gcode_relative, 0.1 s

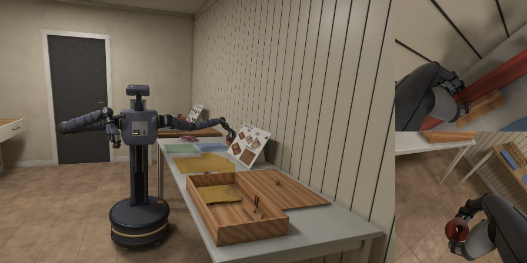R 461 -165 193, 0 0 -100, 94 35 0, 38, tips 16 20 124, 23 73 126, 6 73 125, -10 43 56, -22 42 51. L -80 893 51, 0 0 -100, -8 -100 0, 15, tips 15 -32 125, 21 -62 126, 4 -61 126, -12 -63 122, -28 -65 109. Base. Camera 1984 -92 605, -94 29 -21, 28 96 4

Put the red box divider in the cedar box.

T1 G91 G1 X0.0 Y0.0 Z0.0 A0.0 B0.0 C0.0 S22.4
T2 G91 G1 X0.0 Y0.0 Z0.0 A0.0 B0.0 C0.0 S5.5
T2 M100 (thumb) 0.0 -1.4 0.0
T2 M100 (index) 0.0 2.0 0.1
T2 M100 (middle) 0.0 2.3 0.1
T2 M100 (ring) 0.0 1.5 0.0
T2 M100 (little) 0.0 1.6 0.0
